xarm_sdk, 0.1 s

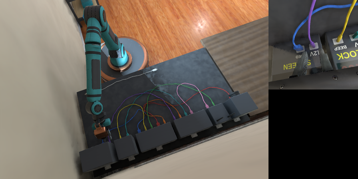R 901 54 75, 72 26 -64, -33 94 0, 28. Camera 1003 342 1133, -38 -11 -92, -3 99 -11
arm.set_servo_cartesian([900.6, 53.6, 75.5, -179.9, 50.0, -160.4])
arm.set_gripper_position(219)

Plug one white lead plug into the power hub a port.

arm.set_servo_cartesian([852.5, 33.5, 96.2, -179.9, 49.9, -168.9])
